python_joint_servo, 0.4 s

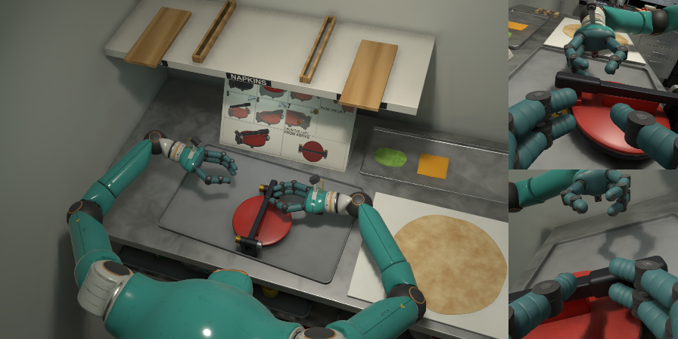R joints 57 39 -43 79 136 -55 23, 506 22 89, -7 99 -14, 97 3 -24, 24, tips 0 -21 145, 12 20 146, -12 20 147. L joints 52 56 -32 74 141 -76 16, 517 169 120, -4 -97 -23, -99 0 15, 26, tips 0 22 145, 12 -21 146, -12 -22 147. Torso joints 473. Base. Camera -347 -330 1374, 56 27 -78, 35 -93 -7
right.servo_j([0.999, 0.678, -0.753, 1.376, 2.373, -0.967, 0.405])
right.gripper.move(0.024)
right.move_thumb(0.000, -0.021, 0.145)
right.move_index(0.012, 0.020, 0.146)
right.move_middle(-0.012, 0.020, 0.147)
left.servo_j([0.916, 0.982, -0.558, 1.297, 2.457, -1.319, 0.286])
left.gripper.move(0.026)
left.move_thumb(0.000, 0.022, 0.145)
left.move_index(0.012, -0.021, 0.146)
left.move_middle(-0.012, -0.022, 0.147)
torso.move(0.473)
base.move(0.000, 0.000, 0.000)

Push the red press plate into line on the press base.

right.servo_j([1.003, 0.671, -0.757, 1.378, 2.366, -0.958, 0.411])
right.move_index(0.012, 0.021, 0.146)
right.move_middle(-0.012, 0.020, 0.146)
left.move_middle(-0.012, -0.021, 0.147)
